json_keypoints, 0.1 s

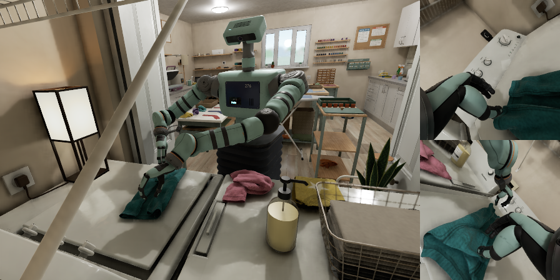R 489 -169 85, 14 10 -98, 79 59 17, 28, tips 13 19 104, 18 60 105, 3 60 105. L 683 -23 86, 36 -9 -93, -90 22 -37, 28, tips 13 -19 104, 18 -60 105, 4 -59 105. Base. Camera 1011 471 470, -75 -56 -35, -58 82 -6
{"right": {"points": [472.0, -180.8, 203.0, 469.7, -183.0, 80.7, 507.8, -154.2, 89.0], "thumb": [12.5, 18.9, 104.3], "index": [17.6, 60.2, 105.0], "middle": [3.2, 59.7, 105.3]}, "left": {"points": [639.1, -12.8, 197.2, 661.0, -18.0, 76.9, 704.1, -28.3, 94.7], "thumb": [12.8, -19.1, 104.2], "index": [17.8, -59.6, 105.5], "middle": [3.6, -59.3, 105.1]}, "base": [0.0, 0.0, 0.000]}

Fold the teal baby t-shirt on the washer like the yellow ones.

{"right": {"points": [474.7, -181.1, 203.0, 471.3, -184.0, 80.4, 511.5, -153.6, 89.3], "thumb": [12.5, 16.0, 104.3], "index": [17.6, 62.7, 105.0], "middle": [3.2, 62.7, 105.3]}, "left": {"points": [637.5, -13.4, 197.2, 658.1, -18.1, 76.4, 703.8, -28.8, 95.2], "thumb": [12.8, -16.2, 104.2], "index": [17.8, -62.6, 105.5], "middle": [3.6, -62.3, 105.1]}}
